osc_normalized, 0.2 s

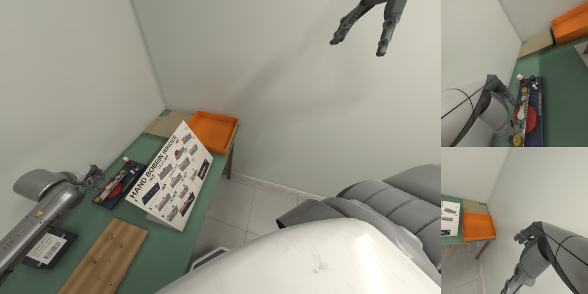R 383 -583 616, 0 0 -100, 100 0 0, 104, tips 9 -10 133, 25 112 135, 7 113 135, -11 113 131. L 623 296 147, 1 0 -100, -98 18 -1, 21, tips 14 -25 134, 16 -77 135, 6 -47 80, -11 -44 71. Base. Camera 122 -35 737, 59 -29 -76, -45 -90 0

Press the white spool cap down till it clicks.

[0.004, -0.002, -0.002, 0.000, 0.000, 0.000, -1.00, 0.000, 0.000, 0.000, 0.000, 0.000, 0.000, 0.000, 0.000, 0.000, 0.000, 0.000, 0.000, -0.006, -0.001, 0.008, 0.000, 0.000, 0.000, 0.59, 0.000, 0.000, 0.000, 0.000, 0.000, 0.000, 0.000, 0.000, 0.000, 0.000, 0.000, 0.000, 0.000, 0.000, 0.000]
